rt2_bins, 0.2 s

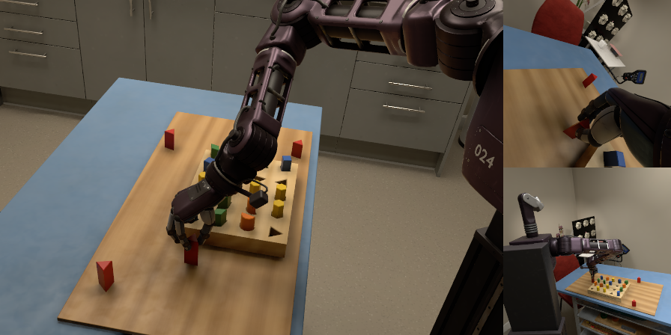R 434 -267 61, 0 0 -100, 100 -8 0, 11, tips 12 25 104, 21 47 106, 5 51 106, -9 34 55, -18 33 50. Base. Camera 607 353 675, -33 -75 -58, -93 35 8

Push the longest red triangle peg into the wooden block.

0 128 128 136 128 128 130 255 129 134 127 128 128 127 128 124 126 128 128 127 128 128 127 128 128 128
